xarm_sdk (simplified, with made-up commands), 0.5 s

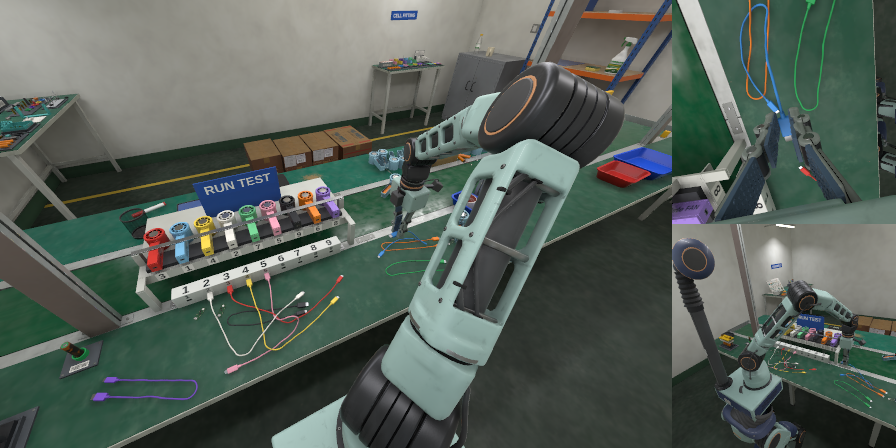R 442 -336 159, 6 -1 -100, -100 -2 -6, 15. Base. Camera -4 99 717, 67 -32 -67, -43 -90 0
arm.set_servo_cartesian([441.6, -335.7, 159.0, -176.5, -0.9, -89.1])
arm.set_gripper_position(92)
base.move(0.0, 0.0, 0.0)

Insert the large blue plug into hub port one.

arm.set_servo_cartesian([438.1, -339.9, 298.3, -172.9, -1.2, -99.5])
arm.set_gripper_position(44)
